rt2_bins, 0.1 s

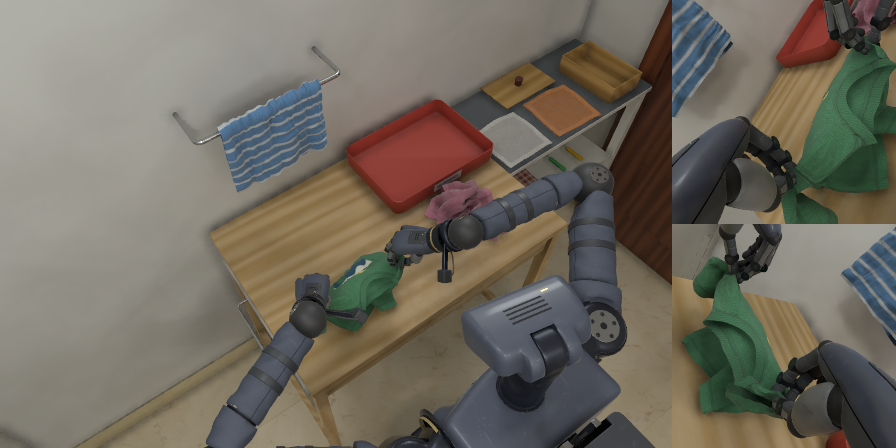R 460 -60 959, 17 5 -98, 76 64 16, 0, tips 15 45 122, 23 59 125, 3 59 125, -13 53 122, -28 54 109. L 482 155 964, 15 -2 -99, -81 57 -14, 0, tips 17 -45 122, 22 -57 126, 5 -53 125, -13 -49 122, -28 -51 109. Base. Camera -82 372 2099, 52 -26 -81, -54 -84 -8

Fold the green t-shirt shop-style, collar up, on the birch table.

0 128 128 135 126 128 126 255 128 128 128 128 128 128 128 128 128 128 128 128 128 128 128 126 128 132 129 128 128 255 128 128 128 128 128 128 128 128 128 128 128 128 128 128 128 128 128 128
